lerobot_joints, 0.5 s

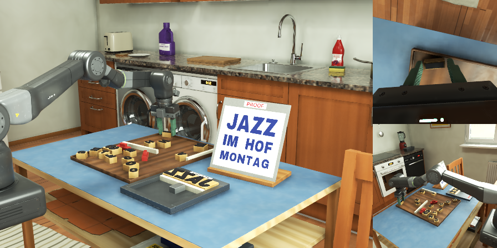R joints -14 83 14 0 76 -4, 854 127 28, 12 4 -99, 30 -96 0, 50. Torso joints 462. Base. Camera -381 -1232 530, 68 69 -25, 71 -71 -1
{"j1.pos": -13.6, "j2.pos": 82.9, "j3.pos": 14.0, "j4.pos": 0.5, "j5.pos": 76.0, "j6.pos": -3.7, "grip.pos": 46, "t1.pos": 461.8, "forward.pos": 0.0, "left.pos": 0.0, "turn_left.pos": 0.0}

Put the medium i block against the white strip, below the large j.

{"j1.pos": -13.6, "j2.pos": 83.1, "j3.pos": 13.5, "j4.pos": 0.4, "j5.pos": 76.4, "j6.pos": -3.7, "grip.pos": 33, "t1.pos": 461.8, "forward.pos": -0.2, "left.pos": -0.2, "turn_left.pos": 0.0}
